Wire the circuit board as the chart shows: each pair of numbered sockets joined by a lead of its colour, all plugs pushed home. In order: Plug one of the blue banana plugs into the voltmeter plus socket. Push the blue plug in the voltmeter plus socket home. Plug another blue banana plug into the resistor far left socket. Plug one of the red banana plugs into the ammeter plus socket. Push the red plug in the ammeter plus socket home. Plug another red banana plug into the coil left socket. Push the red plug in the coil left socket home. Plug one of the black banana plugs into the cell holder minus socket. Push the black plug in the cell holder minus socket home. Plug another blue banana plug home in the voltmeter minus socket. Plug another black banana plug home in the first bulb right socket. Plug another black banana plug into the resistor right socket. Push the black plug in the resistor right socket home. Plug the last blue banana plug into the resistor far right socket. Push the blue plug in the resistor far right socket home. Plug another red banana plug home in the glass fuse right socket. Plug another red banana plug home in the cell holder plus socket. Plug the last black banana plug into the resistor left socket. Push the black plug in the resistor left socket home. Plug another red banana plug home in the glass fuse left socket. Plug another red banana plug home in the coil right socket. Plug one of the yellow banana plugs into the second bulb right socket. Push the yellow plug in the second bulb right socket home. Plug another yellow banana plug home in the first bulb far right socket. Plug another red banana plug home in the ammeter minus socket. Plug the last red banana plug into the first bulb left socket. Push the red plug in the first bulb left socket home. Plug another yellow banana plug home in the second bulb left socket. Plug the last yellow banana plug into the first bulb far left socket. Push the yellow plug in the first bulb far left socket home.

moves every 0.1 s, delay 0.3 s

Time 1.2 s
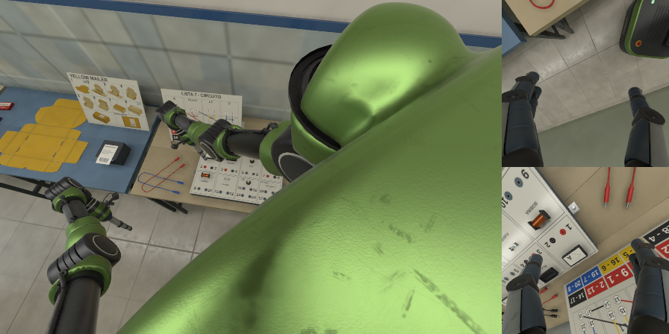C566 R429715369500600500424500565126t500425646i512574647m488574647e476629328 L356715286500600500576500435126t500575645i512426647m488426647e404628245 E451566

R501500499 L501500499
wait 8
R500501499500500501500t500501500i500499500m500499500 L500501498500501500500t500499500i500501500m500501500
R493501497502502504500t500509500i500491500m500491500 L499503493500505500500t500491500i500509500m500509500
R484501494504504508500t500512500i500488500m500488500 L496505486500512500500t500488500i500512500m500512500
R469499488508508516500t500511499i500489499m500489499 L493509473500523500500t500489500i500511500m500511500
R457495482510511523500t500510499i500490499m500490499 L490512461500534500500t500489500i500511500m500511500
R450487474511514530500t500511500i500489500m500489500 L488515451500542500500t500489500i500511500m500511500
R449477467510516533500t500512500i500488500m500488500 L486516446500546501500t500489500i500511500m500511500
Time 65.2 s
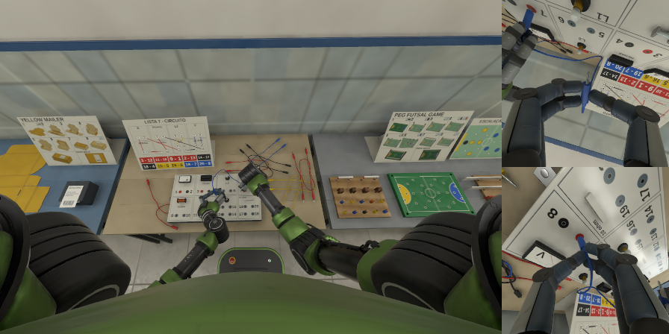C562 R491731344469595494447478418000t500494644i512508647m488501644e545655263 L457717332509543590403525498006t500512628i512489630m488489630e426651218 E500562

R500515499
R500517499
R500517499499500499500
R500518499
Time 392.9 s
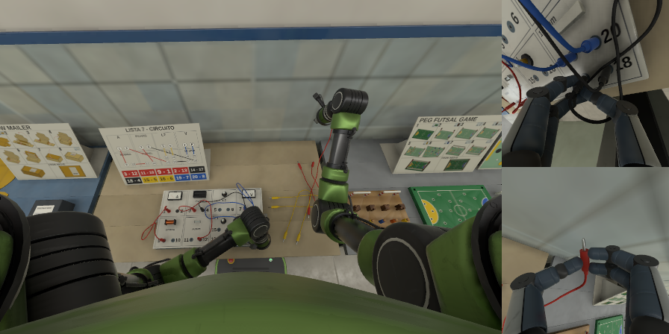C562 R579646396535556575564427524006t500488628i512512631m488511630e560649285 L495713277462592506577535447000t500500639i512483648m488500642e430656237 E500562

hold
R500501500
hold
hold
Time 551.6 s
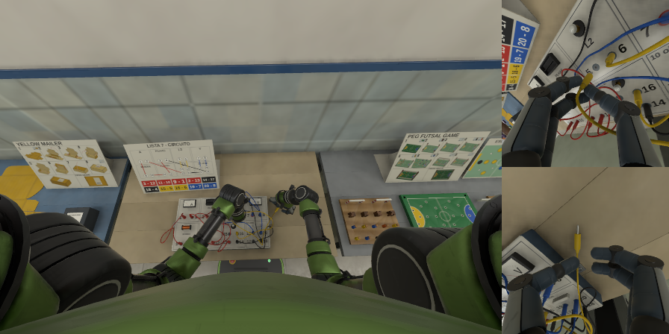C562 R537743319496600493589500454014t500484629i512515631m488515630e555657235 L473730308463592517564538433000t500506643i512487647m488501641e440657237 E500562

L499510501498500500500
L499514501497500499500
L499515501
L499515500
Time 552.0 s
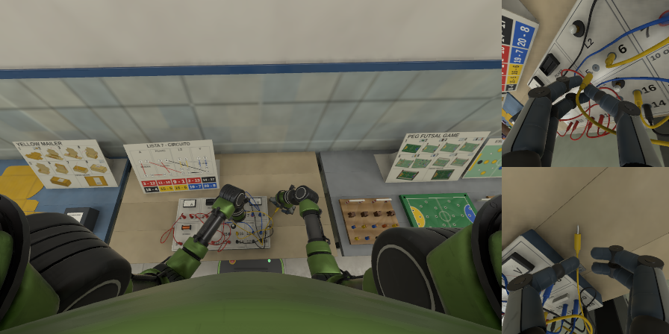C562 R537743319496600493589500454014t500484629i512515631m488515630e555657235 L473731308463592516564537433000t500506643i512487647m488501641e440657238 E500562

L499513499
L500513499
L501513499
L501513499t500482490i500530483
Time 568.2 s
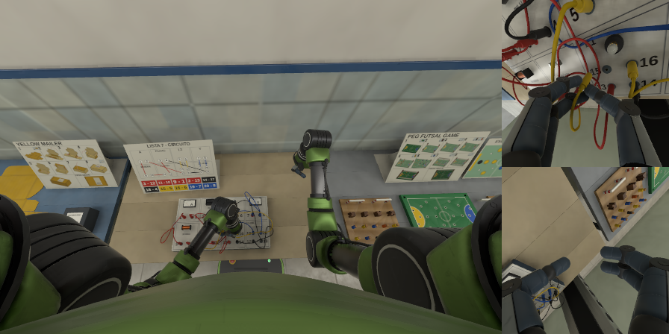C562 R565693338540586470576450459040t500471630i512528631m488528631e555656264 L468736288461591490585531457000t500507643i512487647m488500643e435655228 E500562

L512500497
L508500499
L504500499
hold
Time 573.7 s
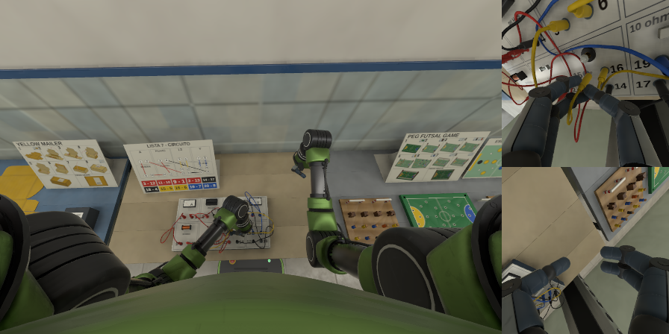C562 R564693338540586470576450459040t500471630i512528631m488528631e555656264 L479735289461592491585532458000t500506643i512486648m488500643e436656234 E500562

hold
L500503500m500512493
L500504500
L499505500
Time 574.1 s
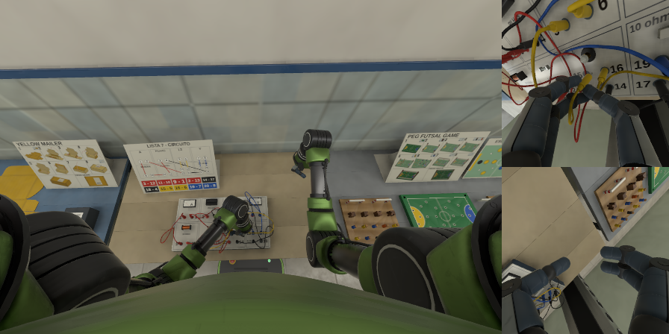C562 R564693338540586470576450459040t500471630i512528631m488528631e555656264 L479735289461592491585532458000t500505642i512486648m488502642e436656234 E500562

L498506500
L495507500
L492506500
L488505501
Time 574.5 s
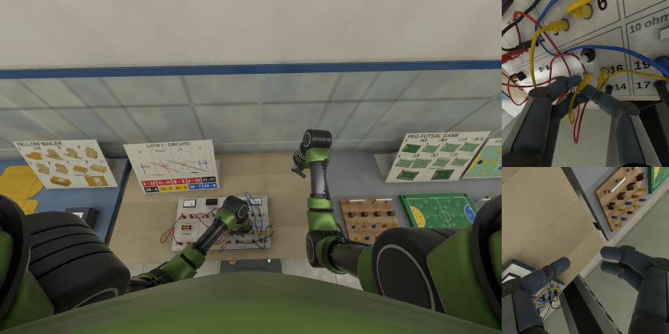C562 R564693338540586470576450459040t500471630i512528631m488528631e555656264 L479735289461592491585532458000t500504642i512486648m488502642e436656234 E500562

L485503501
L482502501
L480502501
L478502501
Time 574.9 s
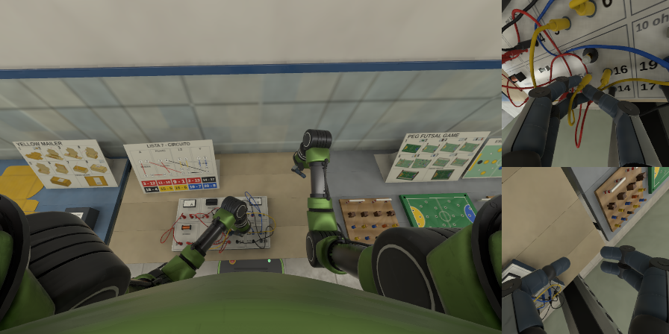C562 R564693338540586470576450459040t500471630i512528631m488528631e555656264 L477737289461592491585532458000t500504642i512486648m488502642e436656234 E500562

L478501502t500483491i500524489m500508496
L479501503t500489495i500519492m500504498
L479501502t500493497i500515494m500501500
L481501501
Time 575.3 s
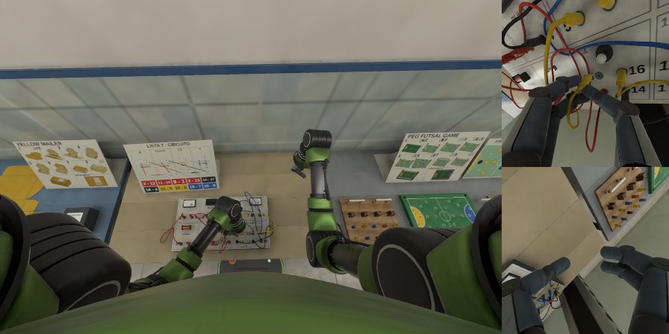C562 R564693338540586469576450459040t500471630i512528631m488528631e555656264 L471737289461592491585532458000t500504642i512486648m488502642e435656231 E500562

L485501501
hold
L498501500
L505501498
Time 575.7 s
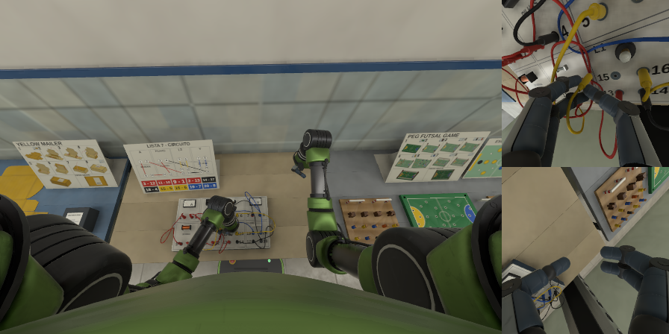C562 R564693338540586470576450459040t500471630i512528631m488528631e555656264 L464737290461592491585532458000t500506643i512486648m488500643e436655228 E500562

L511501496
L516501495
L519501494
L520501494501500500500
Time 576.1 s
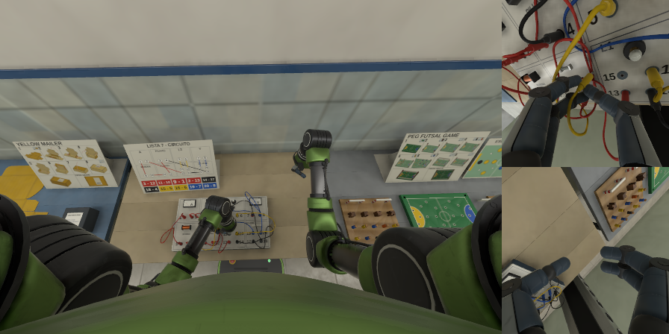C562 R564693338540586470576450459040t500471630i512528631m488528631e555656264 L462737291461592491585532458000t500506643i512486648m488500643e436655227 E500562

L519500493502500500500
L518500493503500501500
L516500492504500501500
L514500493504500501500
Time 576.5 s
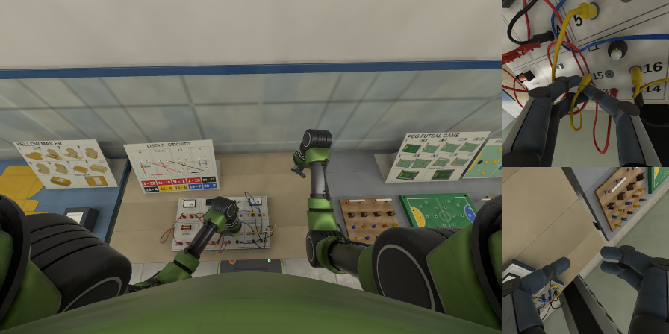C562 R565693338540586470576450459040t500471630i512528631m488528631e555656264 L467737289461592492585533458000t500506643i512486648m488500643e435655229 E500562

L510500495
L506500497
L503501498501500500500
L501501499
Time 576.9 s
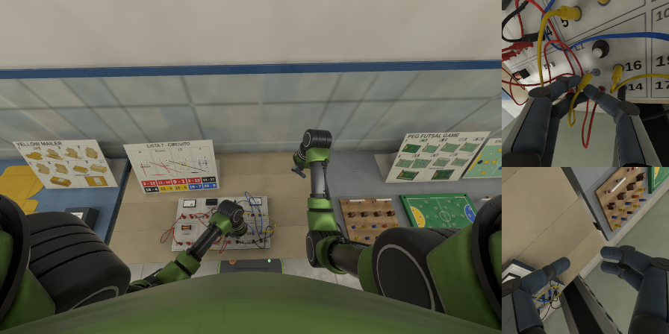C562 R564693338540586469576450459040t500471630i512528631m488528631e555656264 L473736287459591495584535459000t500506643i512486648m488500643e433655230 E500562

hold
hold
hold
L500503500499500500500
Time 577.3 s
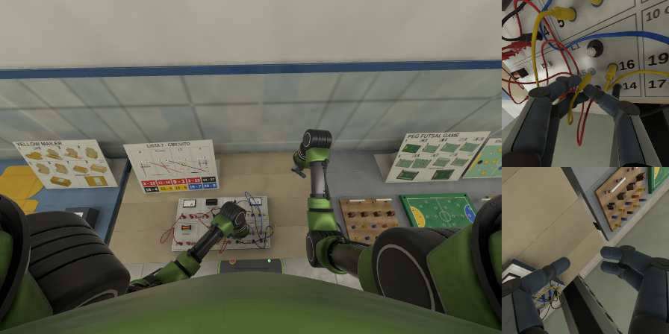C562 R564693338540586470576450459040t500471630i512528631m488528631e555656264 L475736286459591497584536460000t500506643i512486648m488500643e432655230 E500562

L500505500
L501508500
L501510499
L501512499
L501514499t500490495i500517493m500503498
L501515499t500488494i500519492m500506497
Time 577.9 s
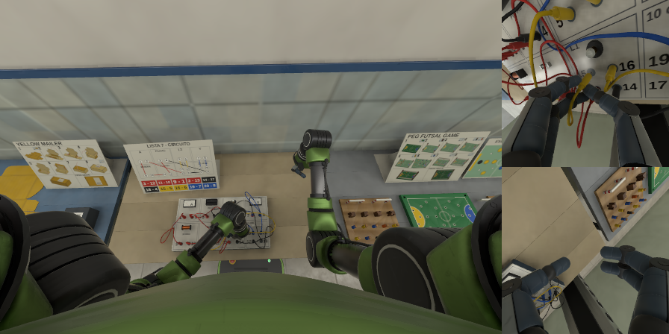C562 R564693338540586470576450459040t500471630i512528631m488528631e555656264 L475737287459591496584536460000t500506643i512486648m488500643e433655231 E500562

L502512499t500485493i500522491m500508496
L501510499t500484491i500525489m500510495
Lt500483490i500528487m500512493
L500508499499500500500t500482489i500531486m500514492
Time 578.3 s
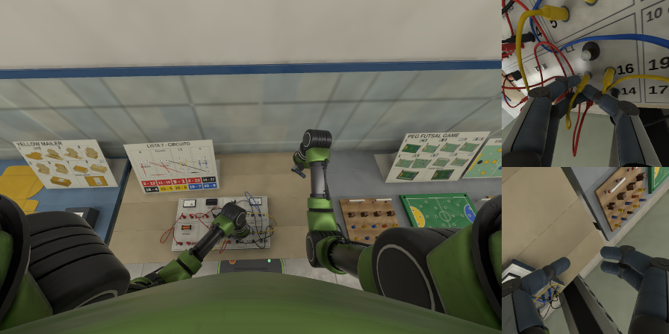C562 R564693338540586470576450459040t500471630i512528631m488528631e555656264 L475740287459591496584536460000t500504642i512485648m488500643e433655232 E500562

hold
hold
hold
L499505499t500486492i500529487m500511494
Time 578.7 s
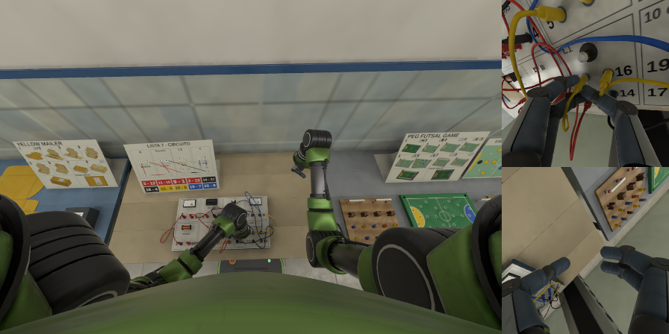C562 R564693338540586470576450459040t500471630i512528631m488528631e555656264 L476741287459591497584536460000t500501640i512483648m488500643e433656232 E500562

L499504499t500497498i500519492m500501499
L499503499t500510504i500507497m500489503
L499502499t500515505i500502498m500485504
L500500499t500515505i500502498
L500498499t500512504
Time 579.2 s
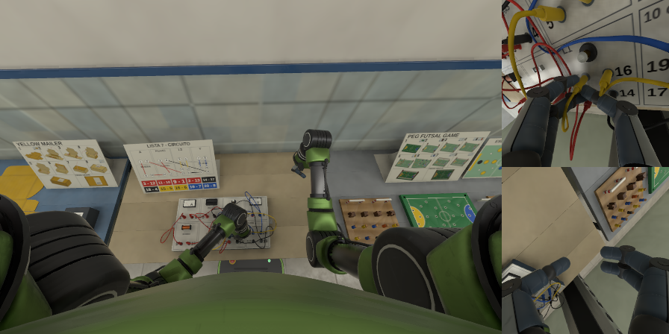C562 R565693338540586470576450459040t500471630i512528631m488528631e555656264 L476741287459591496584536459000t500502640i512483648m488499643e433656232 E500562

L500496500499500498500t500504501i500504498
L498494500498500496500t500499500m500499500
L497490501496500493500
L496488501495500492500t500495500i500501500m500505500
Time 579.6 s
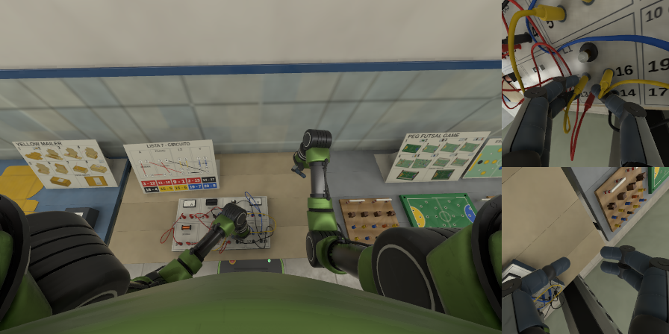C562 R565693338540586469576450459040t500471630i512528631m488528631e555656263 L476741286459591496584536459017t500518646i512483647m488485647e433656232 E500562

L496489501496500492500t500494500
L496491501497500493500t500494500i500499501m500505500
Lt500493499i500499500m500506499
Lt500494500m500506500
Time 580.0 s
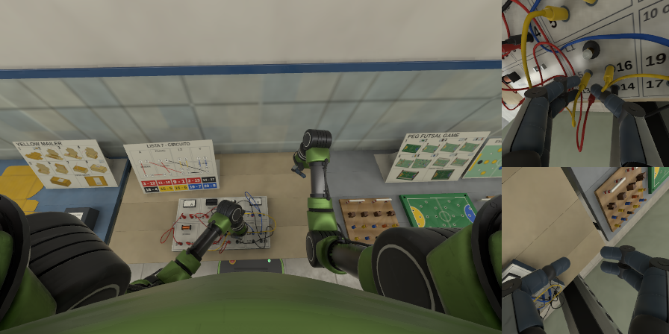C562 R565693338540586470576450459040t500471630i512528631m488528631e555656264 L475738287466594492586528458013t500515646i512484646m488487647e434655230 E500562

L500500500499500499500t500494500m500505500
L500501500t500495500m500505500
L500502500t500496498i500503499m500502499
Lt500488494i500510497m500509496
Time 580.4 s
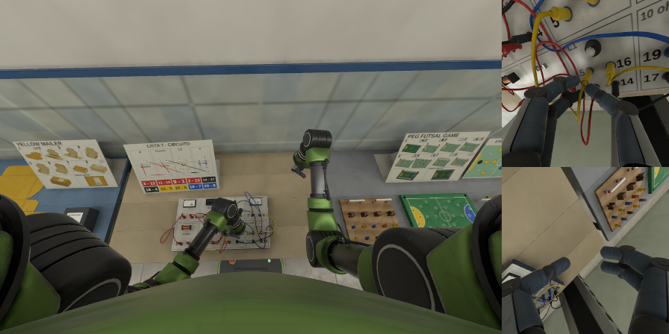C562 R565693338540586470576450459040t500471630i512528631m488528631e555656264 L474736287471595490588522457002t500507646i512484646m488494647e434655228 E500562

L500504499t500493496i500506498m500505497
L500505499t500498499i500501500m500502499
L499505499t500491495i500506498m500508496
L499505500t500484490i500513495m500514493
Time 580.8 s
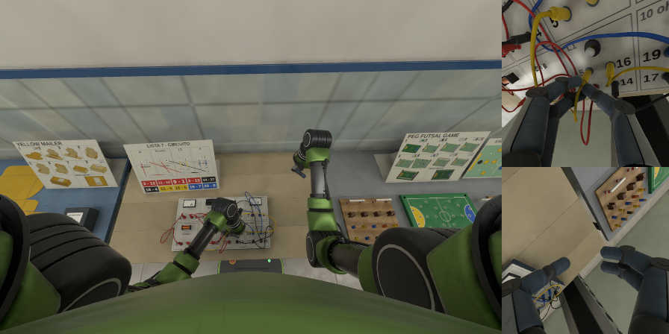C562 R564693338540586470576450459040t500471630i512528631m488528631e555656264 L474736287471595489588522457000t500503645i512488645m488496646e435655228 E500562

Lt500478486i500518493m500519490
Lt500477484i500520491m500520488
Lt500476484m500520489
Lm500519489
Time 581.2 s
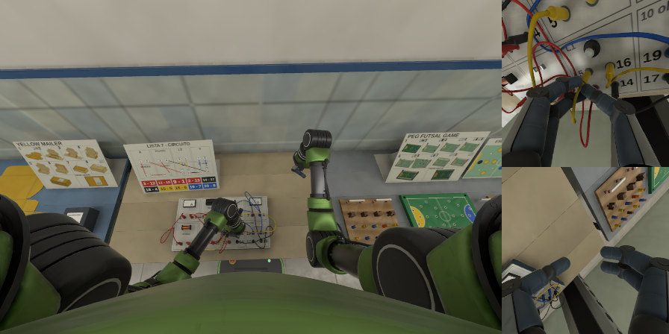C562 R564693338540586470576450459040t500471630i512528631m488528631e555656264 L474737287471595489588522457000t500502643i512488645m488497645e435655229 E500562

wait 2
L499503499
L500503498
L501503498
L502504497i500521490
hold
L501506497
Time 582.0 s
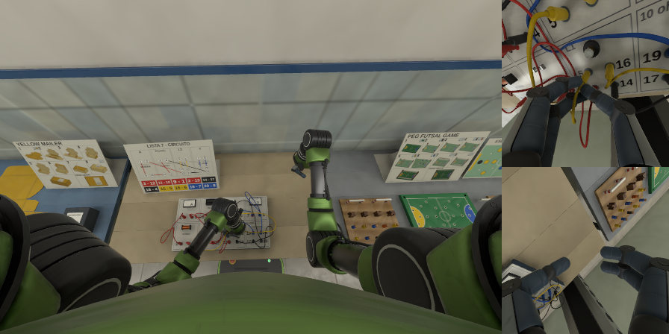C562 R564693338540586470576450459040t500471630i512528631m488528631e555656264 L474737287471595489588522457000t500501643i512487645m488500645e435655229 E500562

L501508498
L500510498
L500511498
L499512498
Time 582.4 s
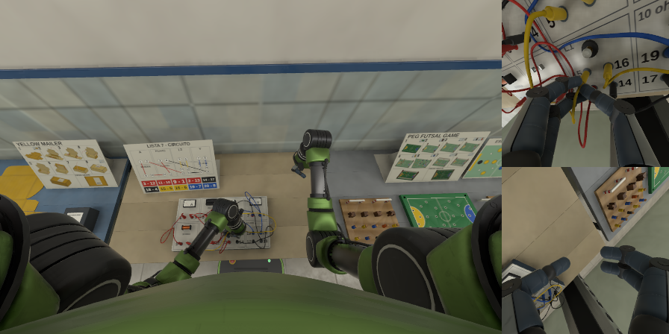C562 R564693338540586470576450459040t500471630i512528631m488528631e555656264 L475737287471595490588522457000t500500643i512487646m488500645e434655229 E500562

L499510499
L499510499
hold
L498509499
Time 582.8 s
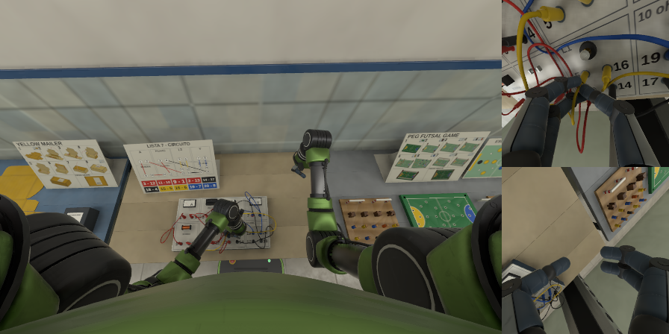C562 R564693338540586470576450459040t500471630i512528631m488528631e555656264 L475739287471595490588522458000t500500642i512486645m488500645e435655229 E500562

L498509498499500500500
hold
L499509498
L499509499
hold
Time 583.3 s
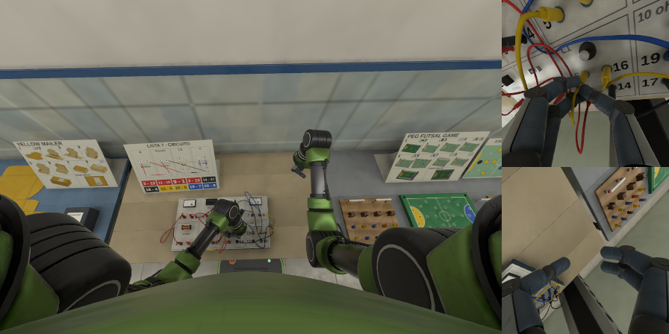C562 R564693338540586470576450459040t500471630i512528631m488528631e555656264 L476739287471595490588523458000t500499642i512485645m488500645e435655230 E500562

L499509500
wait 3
L499508500t500483488i500521492m500515491
L499506500t500497497i500512497m500502497
L499504500t500513502i500502500m500488501
L499502500t500519504i500497502m500484502
L499501499t500521505
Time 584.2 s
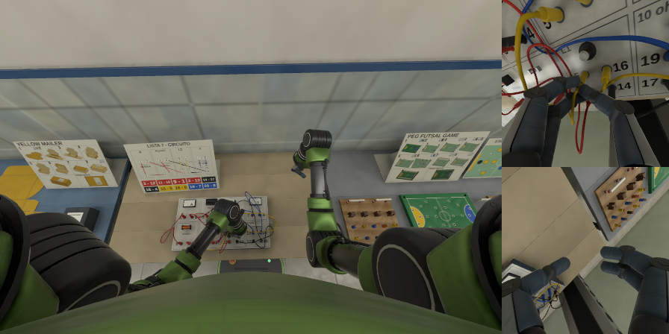C562 R564693338540586470576450459040t500471630i512528631m488528631e555656264 L476739287470595490588523458000t500499642i512485645m488500644e435655230 E500562

Lt500517504i500496502m500491502
L500499498t500512502
L501496499t500508501i500499500
L501489500t500504500i500501499
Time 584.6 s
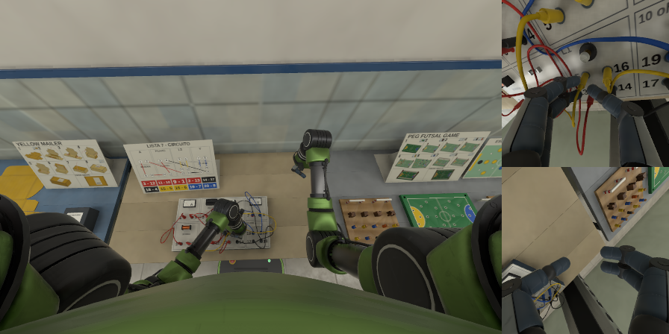C562 R565693338540586469576450459040t500471630i512528631m488528631e555656263 L475739287471595489588522457012t500514644i512483646m488486646e435655230 E500562

L500481500t500497500
L500471499t500494499
L499463499t500493499
L498456501501499500500
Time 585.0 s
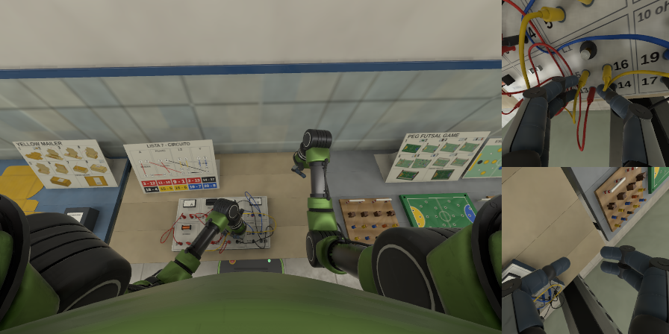C562 R564693338540586470576450459040t500471630i512528631m488528631e555656264 L476738287471595489588522457027t500526646i512482647m488483647e435655229 E500562

L496453505503496500500t500503500i500494501m500495500
L489449512505491499500t500513500i500486501m500486500
L480447519508485499500t500514500i500485500m500485500
L468448527510477500500
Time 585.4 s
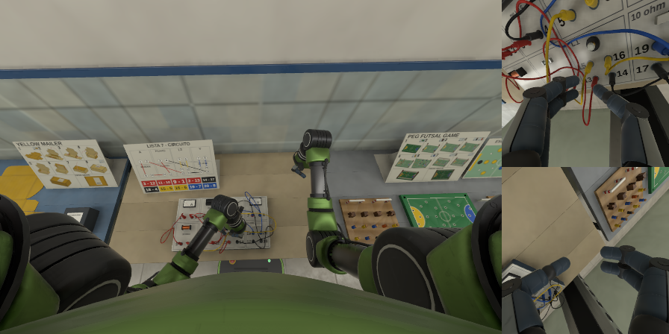C562 R565693338540586469576450459040t500471630i512528631m488528631e555656264 L475726287471595490588522458020t500519646i512483646m488483647e433655227 E500562

L457452532510471501500
L447459534509466503500
L440466534508464504500
L434476532505462505500
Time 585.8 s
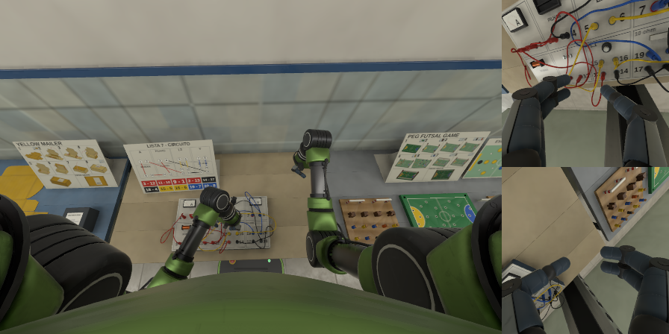C562 R564693338540586469576450459040t500471630i512528631m488528631e555656264 L470709292474596493593523472047t500532646i512469647m488469647e434654222 E500562

L429484530502461505500
L425492526500461505500
L423497523498462505500
L421500519497464504500
